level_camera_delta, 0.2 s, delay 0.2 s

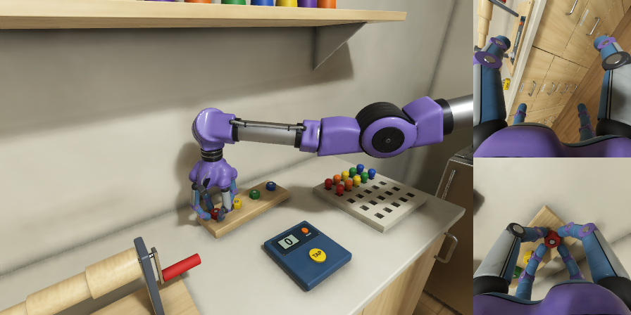R -82 465 607, -2 100 0, -59 -1 81, 37, tips 0 -27 179, 29 0 179, 0 30 178, -29 0 179. L -12 479 -189, -33 52 79, 94 22 25, 195, tips 0 110 179, 110 0 179, 0 -110 179, -110 0 179. Camera 519, -2 43 90, 100 4 0

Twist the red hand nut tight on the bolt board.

R500500500500500500480t500502499i494500500m500494501r505500500
